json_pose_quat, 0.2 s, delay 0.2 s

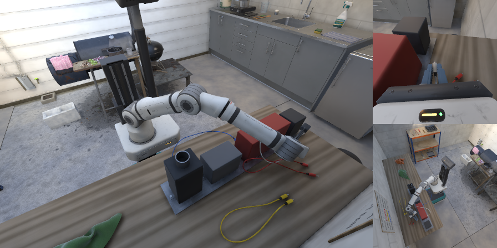R 622 533 987, -21 77 -61, 97 26 0, 12. Base. Camera 817 -99 1596, -64 34 -69, 50 86 -4
{"arm": {"position": [0.622, 0.533, 0.987], "rotation": [0.350, -0.545, -0.713, -0.269], "gripper": 0.012}, "base": [0.000, 0.000, 0.000]}

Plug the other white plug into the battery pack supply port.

{"arm": {"position": [0.587, 0.490, 1.089], "rotation": [0.320, -0.631, -0.618, -0.343], "gripper": 0.000}}
